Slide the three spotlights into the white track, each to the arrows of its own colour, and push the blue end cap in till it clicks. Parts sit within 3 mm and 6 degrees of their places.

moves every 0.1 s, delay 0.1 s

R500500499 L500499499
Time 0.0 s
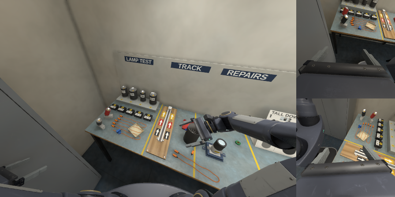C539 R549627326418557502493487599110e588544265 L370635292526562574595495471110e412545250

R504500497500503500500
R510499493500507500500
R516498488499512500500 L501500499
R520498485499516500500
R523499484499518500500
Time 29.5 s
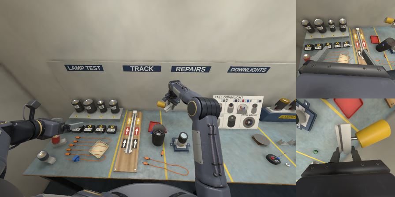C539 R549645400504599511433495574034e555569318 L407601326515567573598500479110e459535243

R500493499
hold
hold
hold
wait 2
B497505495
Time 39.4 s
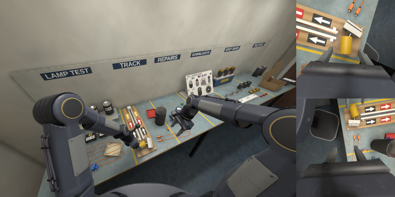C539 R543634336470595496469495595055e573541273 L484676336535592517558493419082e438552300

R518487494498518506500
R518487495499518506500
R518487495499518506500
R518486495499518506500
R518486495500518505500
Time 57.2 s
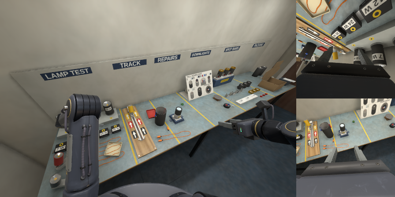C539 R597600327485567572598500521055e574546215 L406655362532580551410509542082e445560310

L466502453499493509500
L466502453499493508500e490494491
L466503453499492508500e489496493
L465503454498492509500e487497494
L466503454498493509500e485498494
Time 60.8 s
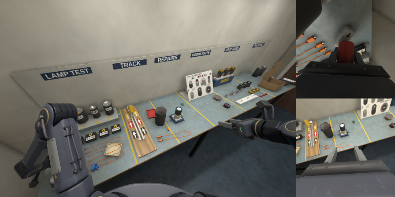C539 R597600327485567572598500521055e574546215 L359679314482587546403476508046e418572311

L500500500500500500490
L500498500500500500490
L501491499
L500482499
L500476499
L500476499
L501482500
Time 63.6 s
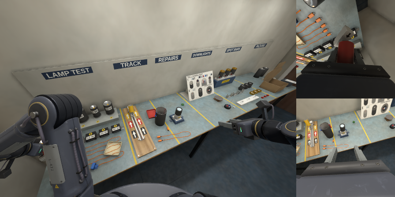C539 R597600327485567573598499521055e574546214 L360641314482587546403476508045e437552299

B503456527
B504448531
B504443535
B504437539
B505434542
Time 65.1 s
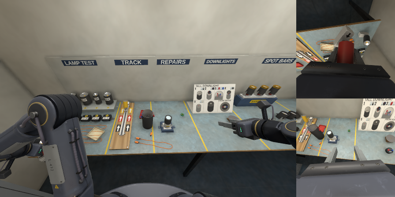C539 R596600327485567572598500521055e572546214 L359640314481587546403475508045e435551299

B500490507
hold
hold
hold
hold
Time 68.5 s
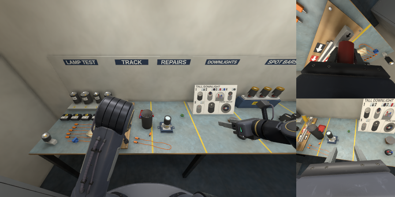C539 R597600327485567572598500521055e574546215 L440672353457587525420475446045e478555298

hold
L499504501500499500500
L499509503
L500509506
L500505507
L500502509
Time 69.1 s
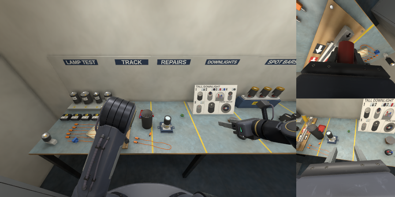C539 R597600327485567572598500521055e574546215 L440675355456587524420475445045e479558301

L499500512
L499499515
L499499518
L499499523
L500499531
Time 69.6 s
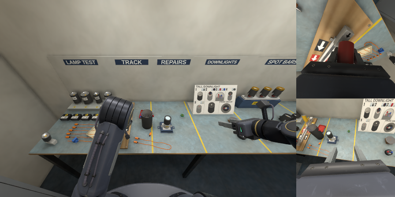C539 R597600327485567572598500521055e574546215 L440676363456587524420475445045e476560305

L500499541
L499499547
L499499550
L499499551
L499499552
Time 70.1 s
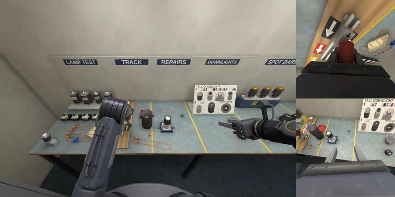C539 R597600327485567572598500521055e574546215 L440676387456587524420475445045e469569315

L499499551
L499499544
L500499535
L500499523
L500499514
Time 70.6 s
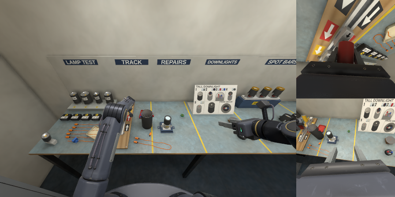C539 R597600327485567572598500521055e574546214 L439676409456587524420475445045e464585326

L499499506
hold
hold
L499499499500500500523
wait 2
L500499499
hold
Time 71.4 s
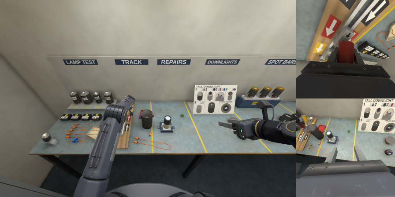C539 R597600327485567572598500521055e574546214 L439676412456587524420475445045e463589328

hold
L500498499
L504489497
L508477494
L513466492
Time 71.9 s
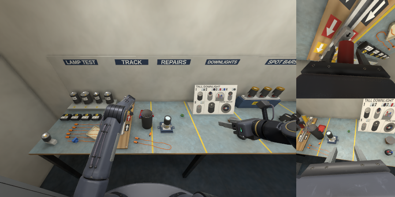C539 R597600327485567572598500521055e574546214 L440674412456587524420475445068e463588327

L514459491
L512455492
L508455494
L503461497
L501468499
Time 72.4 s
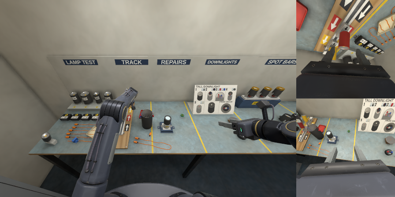C539 R597600327485567572598500521055e574546214 L446653408456586524420475445068e465575321

L499478499
L499487499
L499494499
hold
hold
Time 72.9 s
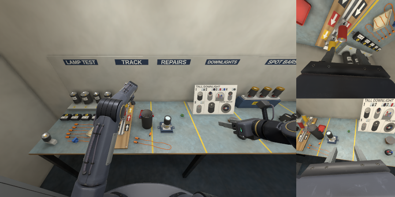C539 R597600327485567572598500521055e574546214 L447643408456587524420475445068e464572318

hold
B503502500
B513507500
B527514500
B540520501
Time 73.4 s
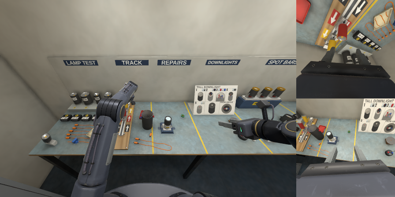C539 R596600328485567573598500521055e574546215 L446642409456586525420475445068e464572319

B547523501
B552526501
B550525501
B545523501
B535518500
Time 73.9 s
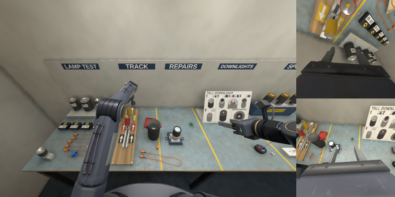C539 R597600327485567572598500521055e575546212 L447643408456587524420475445068e466572316

B522511500
hold
hold
hold
hold
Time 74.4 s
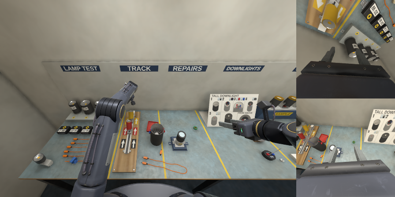C539 R597600327485567573598500521055e573546214 L447642408456586524420475445068e464571318

hold
hold
hold
L498499497500500500514
L489501491497501499500
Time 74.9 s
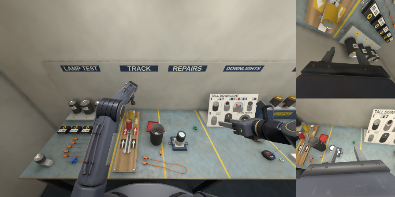C539 R597600327485567572598500521055e574546214 L447643408456587524420475445068e464572318

L478503482494502499500
L467505474492503498500
L460507467490504498500
L457507465489505498500
L457507465488505498500
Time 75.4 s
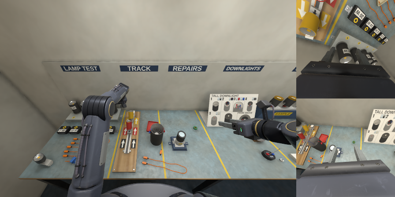C539 R597600327485567572598500521055e574546214 L432645396459590515417470453072e456565315

L457507464488504498500
L458506465488504498500
L456506464488504498500
L457506465488504499500
L458506466488504500500
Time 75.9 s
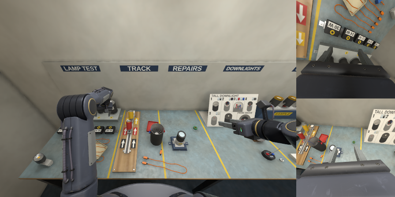C539 R597600327485567572598500521055e574546215 L409649377464593498412465468082e442560310

L458506465488504500500
L457506465489505499500
L457507465489505499500
L456506465488504500500
L457506465488504501500
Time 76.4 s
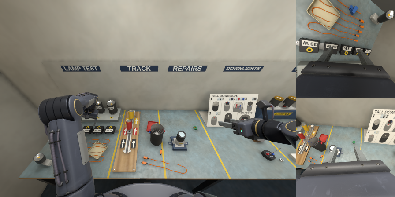C539 R597600327485567572598500521055e574546215 L387653359464591481409461484082e431560306

L457506465488504501500
L458506465489504500500
L458506466489505501500
L458506466489505501500
L457507465488504501500
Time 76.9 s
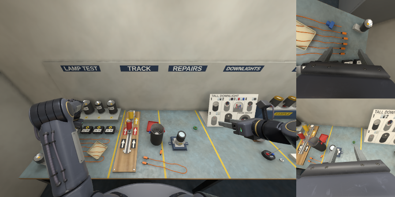C539 R597600327485567572598500521055e574546215 L364657341461585465409458500082e422563306

L457508465488504502500
L458509466489505502500
L459509466489505502500
L466509470491504502500
L473509476492503502500
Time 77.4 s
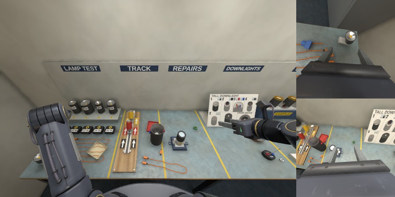C539 R597600327485567572598500521055e574546215 L341662322455575451411458517082e413570307

L484507485495502501500
L491506491497501501500
L497503496
hold
hold
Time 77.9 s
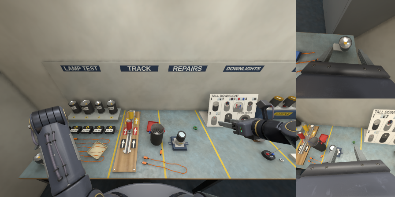C539 R597600327485567572598500521055e574546215 L335665317453571447412458522082e409575308

hold
hold
hold
L502498499
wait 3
L497505494
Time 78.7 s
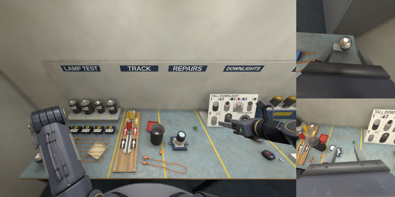C539 R597600327485567572598500521055e574546215 L335665317453571447412458522082e410575308

L493512488500500500483
L488518483
L486520481500499500500
L488520482
L490515487
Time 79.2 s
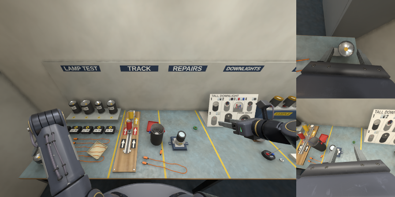C539 R597600327485567572598500521055e574546215 L330673310454571446412458521067e406579308

L493510491
L496506494
hold
L500499499
L500499499500500500460
L500499499500500500460
L501499499500500500460
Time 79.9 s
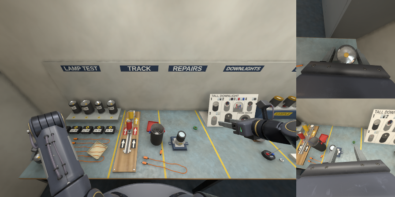C539 R597600327485567572598500521055e574546215 L327678306454571446412458521065e403582308

hold
hold
L500499500501500500460
L500500500501500500490
L500499499500500500490
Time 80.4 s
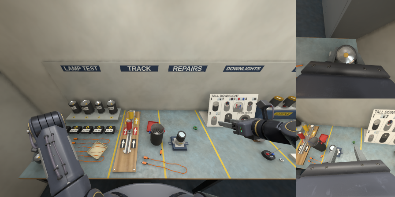C539 R597600327485567572598500521055e574546215 L327677306454571447412458521045e403582308

L500498499500500500490
L500490499
L501481499
L501476499
L501477499
L500482499
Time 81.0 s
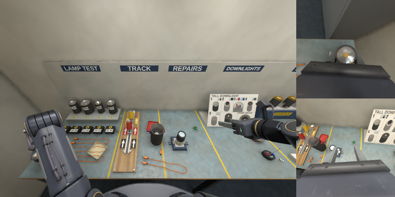C539 R597600327485567572598500521055e574546215 L327671307454571447412458521045e404578306

L500488499
L501494499
hold
hold
L500499499
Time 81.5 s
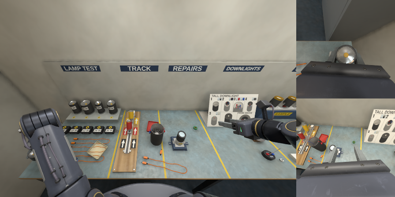C539 R597600327485567572598500521055e574546215 L327666306454571447412458521045e405575305

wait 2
B500502500
B500509500
B500520500
B500531500
B501541500
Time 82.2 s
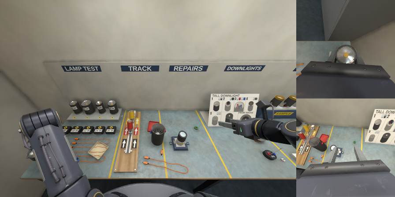C539 R596600327485567572598500521055e573546215 L327666306453571447412458521045e404575305

B501549501
B501555501
B501562500
B501566500
B501567501
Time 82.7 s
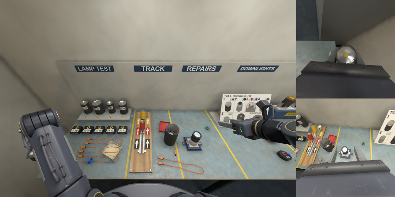C539 R596600327485567572598500521055e574546215 L327666306454571447412458521045e405575305

B501568501
B501567500
R501500499 B501565500
B500561500
B500555501
